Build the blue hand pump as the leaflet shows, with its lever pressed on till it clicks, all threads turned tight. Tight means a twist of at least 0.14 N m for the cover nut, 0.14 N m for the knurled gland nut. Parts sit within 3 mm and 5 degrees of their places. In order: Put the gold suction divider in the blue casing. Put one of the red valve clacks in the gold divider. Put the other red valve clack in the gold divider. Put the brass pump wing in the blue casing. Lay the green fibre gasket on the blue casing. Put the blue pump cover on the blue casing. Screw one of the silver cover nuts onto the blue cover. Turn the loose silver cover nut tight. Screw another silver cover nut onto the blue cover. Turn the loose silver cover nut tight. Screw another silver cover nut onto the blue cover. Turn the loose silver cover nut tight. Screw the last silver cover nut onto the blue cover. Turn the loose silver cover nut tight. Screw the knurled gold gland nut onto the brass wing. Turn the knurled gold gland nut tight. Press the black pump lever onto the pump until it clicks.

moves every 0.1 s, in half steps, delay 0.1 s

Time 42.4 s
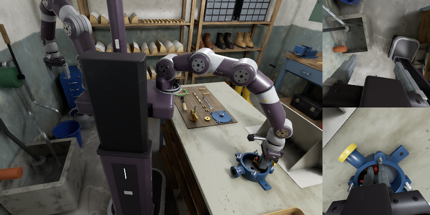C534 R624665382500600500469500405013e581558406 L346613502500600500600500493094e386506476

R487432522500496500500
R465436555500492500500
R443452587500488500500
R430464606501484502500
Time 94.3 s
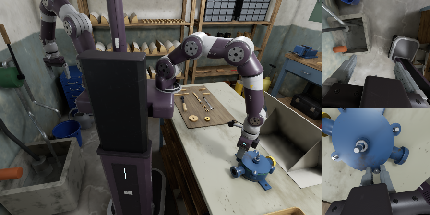C534 R601660392500600500444500417021e573541408 L346613502500600500600500493094e386507475

R499498503500376500500
R500498500498376501500
R500498500498376501500
R501498502498374501500
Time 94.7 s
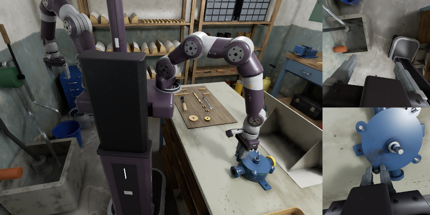C534 R601659392500600500530500405021e573540408 L346613502500600500600500493094e386507475

R501498502498376501500
R498498501498376501500
R498498501500376500500
R498498501500384500500
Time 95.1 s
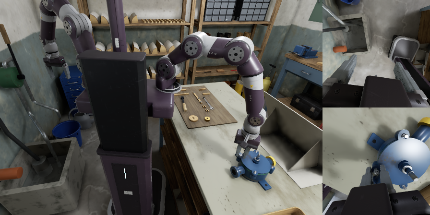C534 R601659392500600500593500464021e573540408 L346613502500600500600500493094e386507475

R500498500500426500500
R501498502498470501500
hold
hold
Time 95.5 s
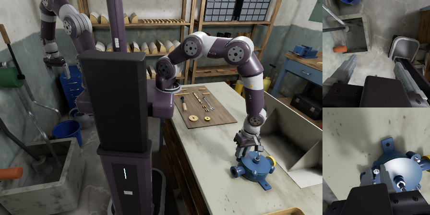C534 R601659392500600500598500520021e573540408 L346613502500600500600500493094e386507475

R498500501502550499479
R498500501502598499500
R500500500500620500500
R500500500500620500500
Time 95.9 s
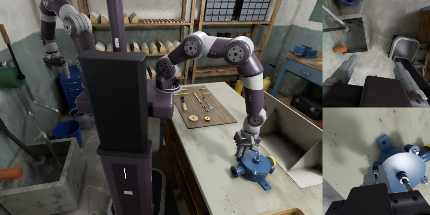C534 R601659392500600500599500486012e573540408 L346613502500600500600500493094e386507475

R500500500500620500500
R498500501500620500500
R498500501500620500500
R498500501502620499500
